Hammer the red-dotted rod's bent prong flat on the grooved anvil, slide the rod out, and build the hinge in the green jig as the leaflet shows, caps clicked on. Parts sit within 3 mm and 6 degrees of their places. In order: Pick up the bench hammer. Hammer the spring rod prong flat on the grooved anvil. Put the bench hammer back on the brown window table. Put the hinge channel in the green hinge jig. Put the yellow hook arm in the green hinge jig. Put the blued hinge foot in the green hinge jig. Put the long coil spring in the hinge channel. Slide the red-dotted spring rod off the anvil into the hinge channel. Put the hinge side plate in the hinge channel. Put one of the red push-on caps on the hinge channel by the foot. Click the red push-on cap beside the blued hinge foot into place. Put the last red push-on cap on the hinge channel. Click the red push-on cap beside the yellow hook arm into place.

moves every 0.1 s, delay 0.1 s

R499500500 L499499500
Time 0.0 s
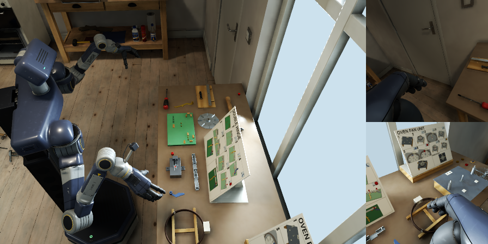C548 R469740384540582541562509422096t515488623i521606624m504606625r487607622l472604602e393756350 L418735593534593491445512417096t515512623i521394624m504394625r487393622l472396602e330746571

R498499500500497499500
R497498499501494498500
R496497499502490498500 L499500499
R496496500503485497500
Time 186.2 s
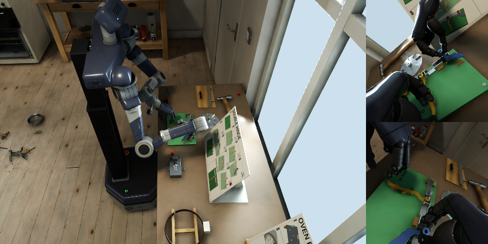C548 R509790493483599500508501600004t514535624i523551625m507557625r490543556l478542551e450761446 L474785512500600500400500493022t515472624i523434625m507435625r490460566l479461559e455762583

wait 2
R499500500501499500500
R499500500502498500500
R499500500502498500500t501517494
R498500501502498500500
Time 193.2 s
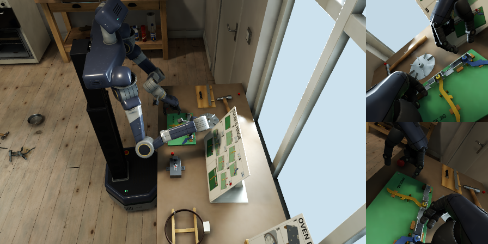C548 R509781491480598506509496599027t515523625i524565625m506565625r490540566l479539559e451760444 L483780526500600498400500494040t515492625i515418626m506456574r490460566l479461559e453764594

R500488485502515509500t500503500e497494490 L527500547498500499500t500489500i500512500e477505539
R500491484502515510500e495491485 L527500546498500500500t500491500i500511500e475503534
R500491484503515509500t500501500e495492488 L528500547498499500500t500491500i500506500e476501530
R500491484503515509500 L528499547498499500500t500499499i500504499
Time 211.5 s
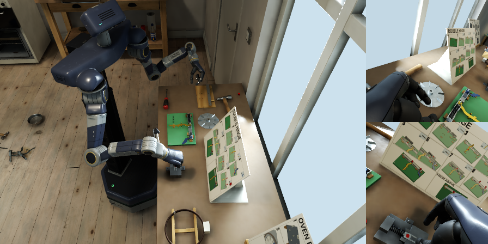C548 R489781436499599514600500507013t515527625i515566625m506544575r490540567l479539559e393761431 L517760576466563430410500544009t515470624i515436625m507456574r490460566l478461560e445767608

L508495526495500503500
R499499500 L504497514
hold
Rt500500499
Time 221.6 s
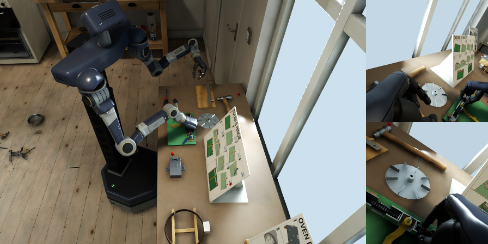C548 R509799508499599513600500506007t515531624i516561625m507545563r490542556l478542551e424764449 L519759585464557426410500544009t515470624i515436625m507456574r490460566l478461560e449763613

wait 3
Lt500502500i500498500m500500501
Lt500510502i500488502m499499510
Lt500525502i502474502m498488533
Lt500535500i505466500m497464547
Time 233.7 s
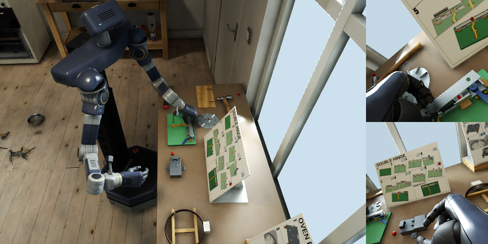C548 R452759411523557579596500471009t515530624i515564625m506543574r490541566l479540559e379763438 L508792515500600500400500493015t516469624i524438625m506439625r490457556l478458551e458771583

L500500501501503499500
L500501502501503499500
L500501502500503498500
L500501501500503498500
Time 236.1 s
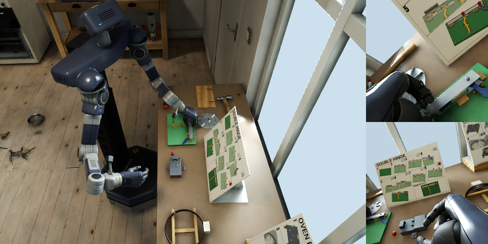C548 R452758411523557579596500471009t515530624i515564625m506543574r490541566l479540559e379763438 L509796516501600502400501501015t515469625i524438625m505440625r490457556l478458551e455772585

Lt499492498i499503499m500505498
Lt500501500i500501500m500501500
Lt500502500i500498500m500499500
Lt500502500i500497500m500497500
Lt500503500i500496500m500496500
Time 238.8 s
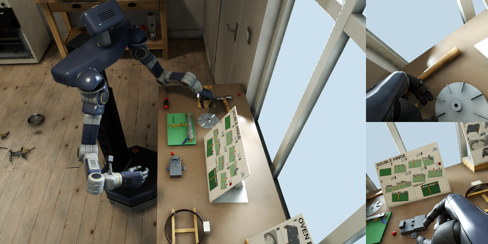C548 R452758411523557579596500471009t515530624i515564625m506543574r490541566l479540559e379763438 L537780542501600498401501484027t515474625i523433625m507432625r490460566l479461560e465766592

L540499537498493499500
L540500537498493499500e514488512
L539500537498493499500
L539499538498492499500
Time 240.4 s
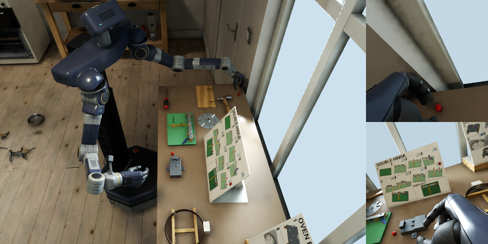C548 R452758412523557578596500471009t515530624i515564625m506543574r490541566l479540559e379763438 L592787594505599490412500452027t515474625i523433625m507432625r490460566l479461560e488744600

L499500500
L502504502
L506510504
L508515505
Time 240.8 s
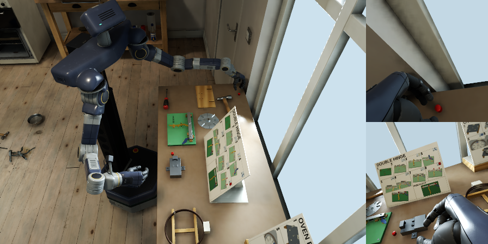C548 R452758412523557579596500471009t515530624i515564625m506543574r490541566l479540559e379763438 L593788594505599490412500452027t515474625i523433625m507432625r490460566l479461560e489744600

L508518506501499500500
L507519505
L503518503
L500517501
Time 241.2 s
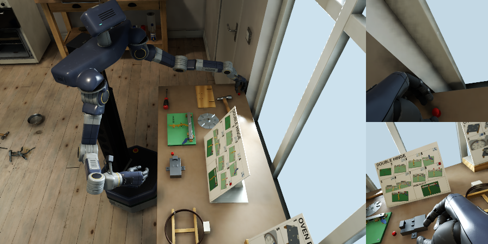C548 R452758412523557579596500471009t515530624i515564625m506543574r490541566l479540559e379763438 L597797596505600491413500451027t515474625i523433625m507432625r490460566l479461560e492742597

L499515501
L499510500
hold
L498501500
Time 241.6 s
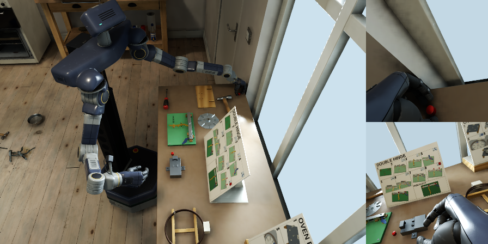C548 R452758412523557578596500471009t515530624i515564625m506543574r490541566l479540559e379763438 L597802596505599491413500451027t515474625i523433625m507433625r490460566l479461560e492742595

Lm500499501
hold
Lt500494500i500505500m500504501
hold
Lt500494500i500505500m500505500
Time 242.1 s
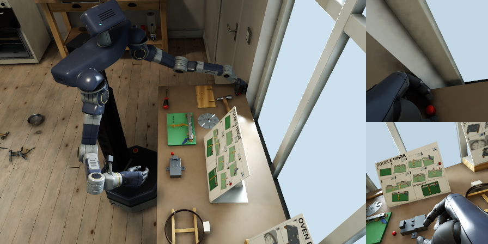C548 R452758411523557579596500471009t515530624i515564625m506543574r490541566l479540559e379763438 L597802596505599492413501451025t515473625i523433625m507433625r490460566l479461560e492742595

Lt500494500i500505500m500506500
Lt500495500i500505500m500505500
L498501501t500495500i500505500m500505500
Lt500499499m500505500
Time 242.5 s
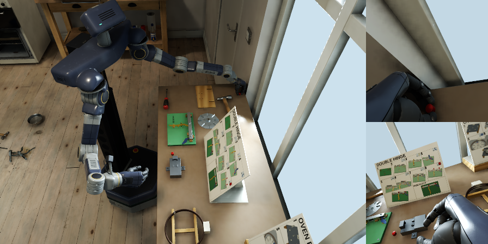C548 R452758411523557579596500471009t515530624i515564625m506543574r490541566l479540559e379763438 L597802596506599492413501451011t515466625i524440626m507439625r490460566l479461560e492742595

Lt500495498i500502499m500502499
Lt501489496i499504498m499503498r500500498l500499498
Lt502483495i499505498m499505498r500500497l501500497
Li499506498m499506498l501500497
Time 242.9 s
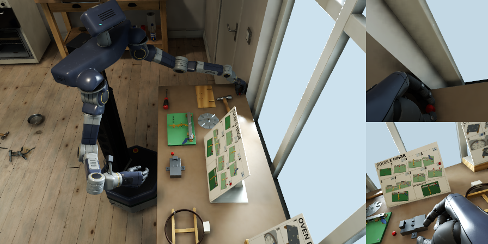C548 R452758411523557579596500471009t515530624i515564625m506543574r490541566l479540559e379763438 L597802596505599492413501451008t515464624i524442625m506440625r490460565l478461559e492742595

Lr500500497l501499497
Lt500488496i498507498m500507497r500500497l501500497
Ll500500498
Lr500500497l500500498
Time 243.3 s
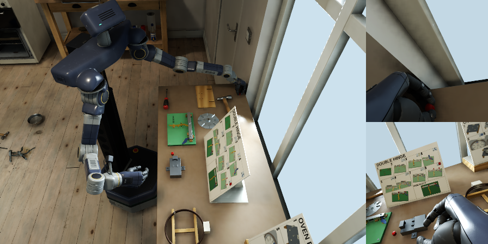C548 R451758411523557579596500471009t515530624i515564625m506543574r490541566l479540559e379763438 L597802596505599492413501451006t516462624i524442625m506440625r490460561l479460556e492742595

L498496501
L498488501i499507497r500499497l500499498
L500476500
L500466500
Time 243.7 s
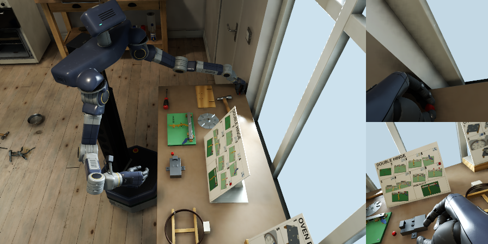C548 R452758412523557579596500471009t515530624i515564625m506543574r490541566l479540559e379763438 L596799596505600491413500451007t515463624i524442625m506440625r490459558l479460553e492742596

L496461497500501500500r499499499l500499498e500494511
L491462491500502500500
L483470482500504500500
L473484471499507500500r500499499
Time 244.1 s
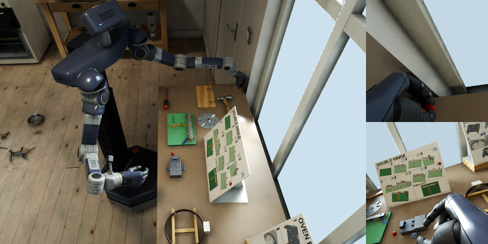C548 R452758412523557579596500471009t515530624i515564625m506543574r490541566l479540559e379763438 L595785594505599492412501452006t515463624i524442625m506440625r490458557l478459551e491741600

L467495464500509501500
L466499461500509501500
L466500461500509501500e484517498
L465500461500509500500e485515498
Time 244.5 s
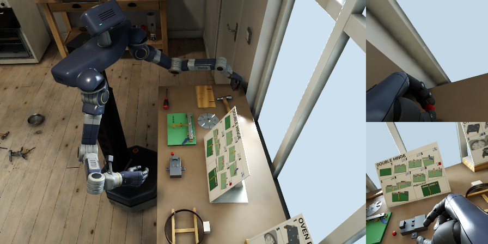C548 R452758412523557579596500471009t515530624i515564625m506543574r490541566l479540559e379763438 L583780579504599491407501463006t515463624i524442625m506440625r490458556l478459551e483750600

L465500462499509500500
L466501462499509501500
L466501461500509501500
L466500461500509501500
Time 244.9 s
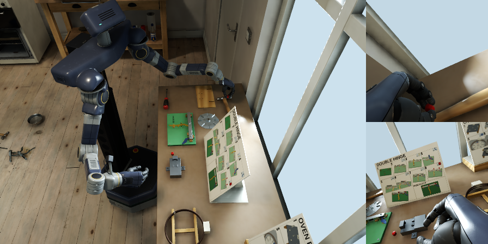C548 R452758411523557579596500471009t515530624i515564625m506543574r490541566l479540559e379763438 L568780562503599490403501476006t515463624i524442625m506440625r490458556l478459551e476757599

L466500461500509501500e492508493
L466500462500508500500e493507493
L466500462500508500500e494507492
L466499462499509500500
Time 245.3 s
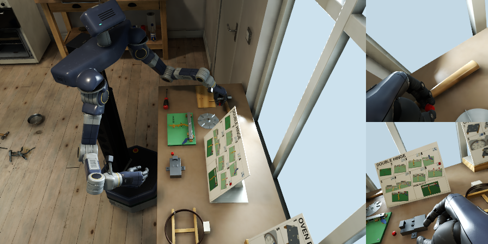C548 R452758411523557579596500471009t515530624i515564625m506543574r490541566l479540559e379763438 L553781544502600490401501489006t515463624i524442625m506440625r490458556l478459551e472761595

L466499462500509501500
L466500462500509501500
L466500462500509500500e500502489
L466500463500509500500e502501489
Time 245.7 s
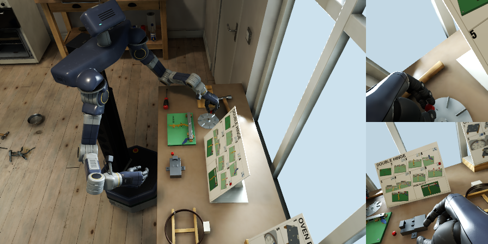C548 R452758411523557579596500471009t515530624i515564625m506543574r490541566l479540559e379763438 L539780527500600490400500502006t515463624i524442625m506440625r490458556l478459551e470764590

L466500463499508500500e504500487
L466500462499508501500t499488496r500499500
L467500463500509501500
L467500463500509500500
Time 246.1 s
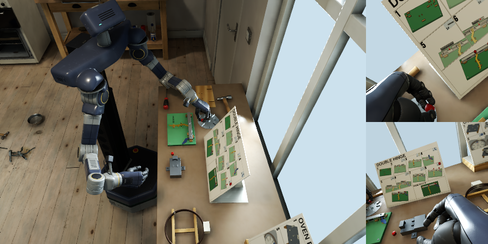C548 R451758411523557579596500471009t515530624i515564625m506543574r490541566l479540559e379763438 L524781509499599490401500515006t515463624i524442625m506440625r490457556l478459551e471765584

L471505468500507500500
L477514476500506500500t500492497i499504499m500505498
L485520485499504500500e495503497
L493521494
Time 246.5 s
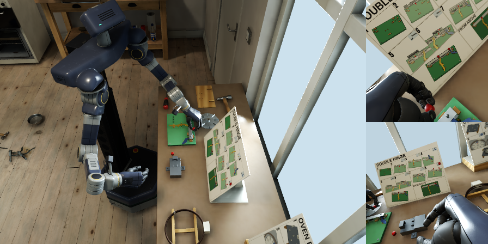C548 R451759411523557579596500471009t515530624i515564625m506543574r490541566l479540559e379763438 L512784495498600491403500526007t514463624i524442625m506440625r490457556l478459551e472765577

L498516499
L499507501
hold
hold
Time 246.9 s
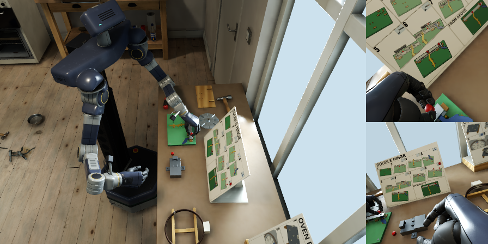C548 R452758411523557579596500471009t515530624i515564625m506543574r490541566l479540559e379763438 L510790493497599490404500527007t514464624i524442625m506440625r490457556l478459551e470766578

hold
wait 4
L500500502499500501500
L499500502498500501500
L499500502497500501500
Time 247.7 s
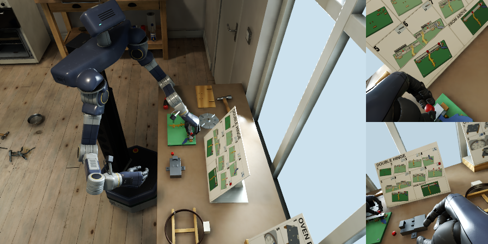C548 R451758411523557579596500471009t515530624i515564625m506543574r490541566l479540559e379763438 L510790493497599489404500527007t514464624i524442625m506440625r490457556l478459551e469766578

L498500502497500501500
L498500502497500501500
L499500502497500501500t501491498
L499500502
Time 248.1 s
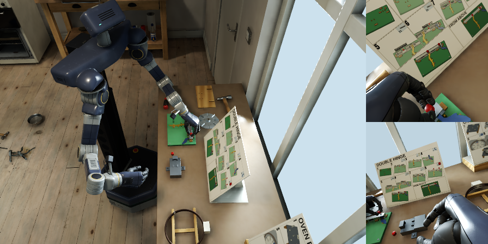C548 R451758411523557579596500471009t515530624i515564625m506543574r490541566l479540559e379763438 L509791493495599485404499527007t514464624i524442625m506440625r490457556l478459551e467768580

hold
hold
hold
L500500501499500501500
L500500502
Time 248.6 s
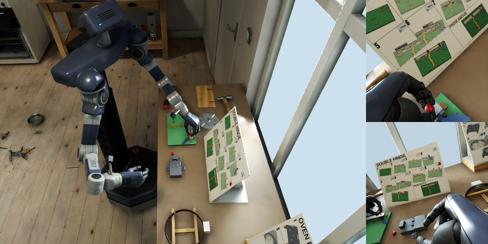C548 R451758411523557579596500471009t515530624i515564625m506543574r490541566l479540559e379763438 L509791493495599484404499527007t515464625i524442625m506440625r490457556l478459551e466768580

L500500502499500502500
L500500502498500502500
L500501502
L499503502499500501500
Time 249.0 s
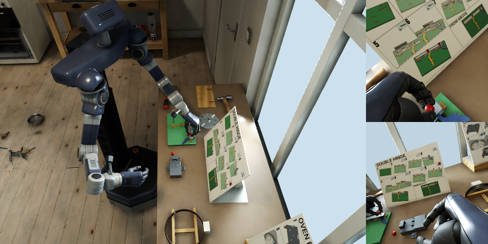C548 R451758411523557579596500471009t515530624i515564625m506543574r490541566l479540559e379763438 L510791493492598482404497527007t515464625i524442625m506440625r490457556l478459551e465768581

L499505501
L500505501
hold
hold
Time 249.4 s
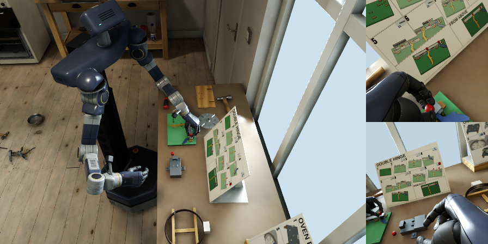C548 R451758411523557579596500471009t515530624i515564625m506543574r490541566l479540559e379763438 L509793493491598481404497527007t515464625i524442625m506440625r490457556l478459551e464769581

hold
Lt501495499i499502499m500503499
Lt499500500i500501500m500501500
Lt500501500i500498500m500498500
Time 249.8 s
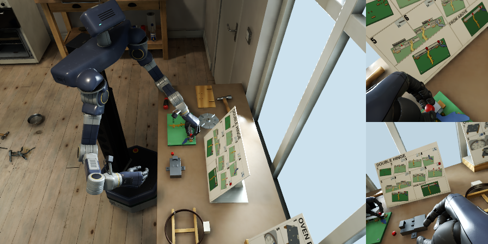C548 R451758411523557579596500471009t515530624i515564625m506543574r490541566l479540559e379763438 L510793493491598481404497527008t515464625i523442625m506440625r490457556l478459551e464769581

L499500501t500503500i500497500m500497500
Lt500503500i500496500m500496500
Lt500507500i500494500m500494500r500501502l500501501
Li500496500m500496500r500500504l501502505
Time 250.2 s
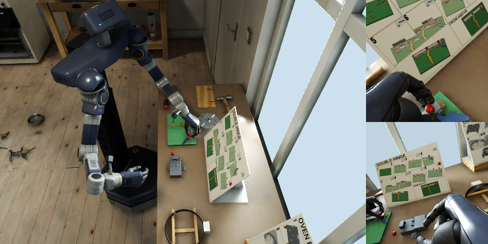C548 R451758411523557579596500471009t515530624i515564625m506543574r490541566l479540559e379763438 L509793493491598481404497527015t515467625i524438625m506437625r490457556l478459551e464769581

Lt500503499m500499500r500501504l500501504
Lr500503504l500501503
Lr500502504l500501504
Lr500501504l501501504
